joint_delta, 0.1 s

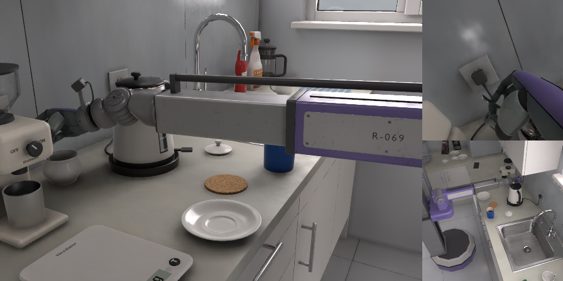R joints -4 88 243 45 -24 24, 961 161 122, 44 79 -43, 88 -47 4, 0, tips 17 39 104, 19 54 103, 7 33 75, -8 29 68, -17 31 60. Torso joints 569. Camera 209 697 407, 45 -83 -33, -88 -48 0

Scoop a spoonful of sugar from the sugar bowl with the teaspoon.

R503489500546501450500t501502499i501497498m500500501r500500498l501500501
